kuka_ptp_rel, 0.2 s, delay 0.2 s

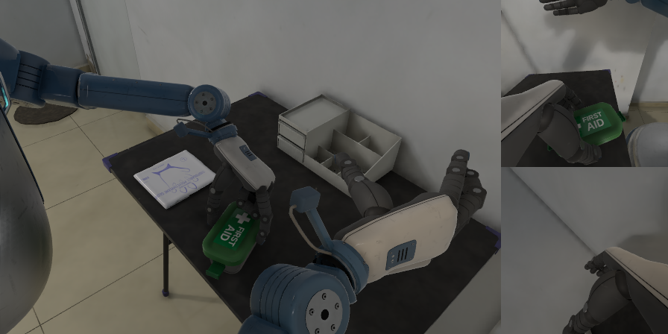R joints -22 20 -4 138 -23 -27 119, 603 -230 1083, 78 62 -9, 62 -77 12, 136, tips 21 -15 175, 30 148 177, 6 149 178, -18 150 173, -40 147 146. L joints 28 38 -55 104 78 -60 -16, 497 30 790, -39 -18 -90, -40 91 -1, 66, tips 20 -7 177, 21 -125 178, 9 -64 89, -14 -60 79, -31 -60 72. Torso joints 463. Camera 153 -425 1454, 49 58 -65, 76 -64 0

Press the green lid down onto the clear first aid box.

L: PTP_REL {A1 0.90, A2 1.11, A3 0.76, A4 2.90, A5 0.34, A6 -1.38, A7 2.48}
L: GRIP(84.2)
L: SET_thumb({thumb_x 1.0, thumb_y 7.8, thumb_z 0.1})
L: SET_index({index_x 1.0, index_y -6.8, index_z 0.1})
L: SET_middle({middle_x 0.0, middle_y 2.5, middle_z 7.3})
L: SET_ring({ring_x 0.0, ring_y 3.4, ring_z 5.6})
L: SET_little({little_x 0.1, little_y 1.7, little_z 5.7})
